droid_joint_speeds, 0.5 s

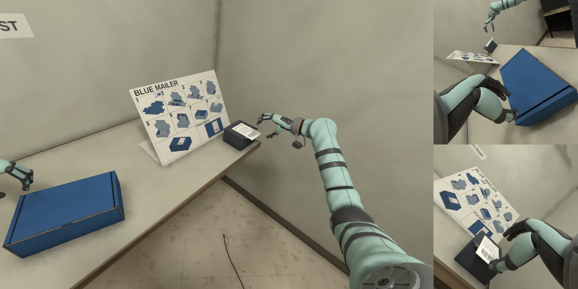R joints 27 48 29 76 102 -70 -27, 588 -522 136, 56 20 -81, 77 26 59, 54, tips 12 6 105, 18 73 105, 3 73 105. L joints 72 50 -35 60 131 -103 -29, 616 239 129, 0 1 -100, -17 98 1, 30, tips 13 -18 104, 17 -60 105, 3 -61 105. Torso joints 208. Base. Head -28 30. Camera 162 -49 521, 67 -40 -62, -46 -88 8

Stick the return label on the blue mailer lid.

[0.00, 0.00, 0.01, -0.04, 0.02, -0.01, -0.03, 0.32, 0.000, 0.000, 0.000, 0.000, 0.000, 0.000, 0.000, 0.000, 0.000, 0.01, 0.00, -0.01, 0.03, -0.01, 0.01, 0.03, 0.63, 0.000, 0.000, 0.000, 0.000, 0.000, 0.000, 0.000, 0.000, 0.000, 0.000, -0.002, -0.022, 0.007, 0.00, 0.00]
